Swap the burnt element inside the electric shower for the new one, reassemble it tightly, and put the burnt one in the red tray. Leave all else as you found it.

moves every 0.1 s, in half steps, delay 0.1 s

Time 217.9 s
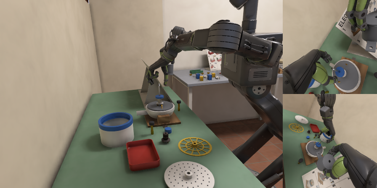C518 R535546529492599491432488428048t515515624i524578626m506579626r490542556l478542551e581514618 L517562491500600500588500453056t515489625i524418626m506418625r490460562l478461556e566509405

R465438418503502497500e439446420 L476522418r500500502l500500503
R463442417504504496500e444450413 L476542410r500500502
R461452414504506496500e450458408 L478542414r500500502
R459476412504506496500e453470402 L479538421r500500502l501500501
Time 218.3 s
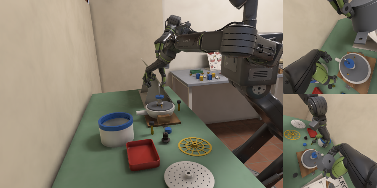C518 R527533510495600494430492429048t515515624i524578626m506579626r490542556l478542551e569503599 L512567474500600500588500453055t515488625i524418626m506418625r490460565l478461559e573515394

R462504415504506496500e457484404 L481534430
R470540435504506496500e466504428 L482530440499500501500
R479572460504506496500e473522454 L485528446
R489582483503504497500 L486526456
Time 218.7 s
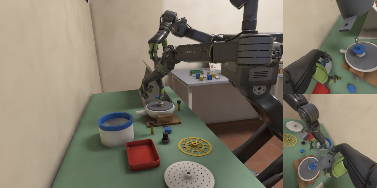C518 R519538493499600499427499432048t515515624i524578626m506579626r490542556l478542551e562502582 L507575458500600500588500452055t515488625i524418626m506418625r490460566l479461560e579520388

R499578496501502499500 L490524463
R501566501 L494522473
R503558503 L496520481
R503546503 L499516490
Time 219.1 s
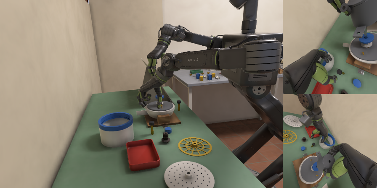C518 R518554492501600500425501433048t515515624i524578626m506579626r490542556l478542551e559510582 L505581450500600500588500452055t515488625i524418626m506418625r490460566l479461560e581523386

R501538501 L500512494
R501528501e497508497
R503518503
hold
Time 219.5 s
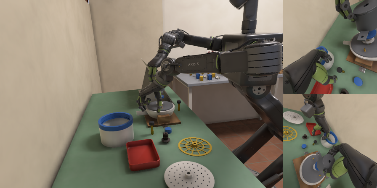C518 R518563492501600500426500433048t515515624i524578626m506579626r490542556l478542551e558512583 L504583449500600500588500452055t515488625i524418626m506418625r490460566l479461560e582524385

R503500503
L503498503
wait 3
R503496503 L501496504
R504496504 L503496506
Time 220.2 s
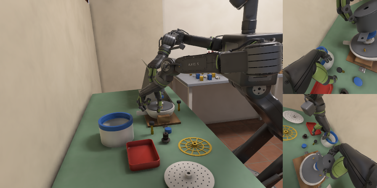C518 R518563492501600500426500433048t515515624i524578626m506579626r490542556l478542551e558512583 L504583449500600500588500452055t515488625i524418626m506418625r490460566l479461560e581524386

hold
hold
hold
R504504502501500501500
R506512503
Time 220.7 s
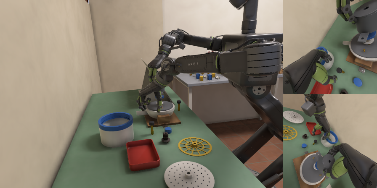C518 R519563492500600500425500433048t515515624i524578626m506579626r490542556l478542551e558512583 L504583450500600500588500452055t515488625i524418626m506418625r490460566l479461560e581524386

R506514503
R503510503
R501508501
R501508501
